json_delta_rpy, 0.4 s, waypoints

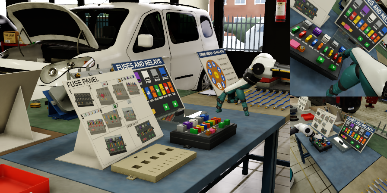R 472 -578 103, 0 0 -100, 98 -20 0, 96, tips 15 -12 123, 23 106 124, 6 103 125, -10 41 66, -21 39 59. Base. Camera 210 970 457, 37 -91 -19, -92 -38 1

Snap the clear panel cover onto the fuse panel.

{"arm": {"position": {"x": -0.8, "y": 1.0, "z": 0.9}, "thumb": {"thumb_x": 0.1, "thumb_y": -0.5, "thumb_z": 0.2}, "index": {"index_x": -0.2, "index_y": -0.3, "index_z": 0.1}, "middle": {"middle_x": 0.1, "middle_y": 3.0, "middle_z": -0.4}, "ring": {"ring_x": 0.0, "ring_y": 0.0, "ring_z": 0.2}, "little": {"little_x": -0.5, "little_y": 0.1, "little_z": -0.6}}, "base": {"forward": 1.4, "left": -2.5, "turn_left": 0.0}}
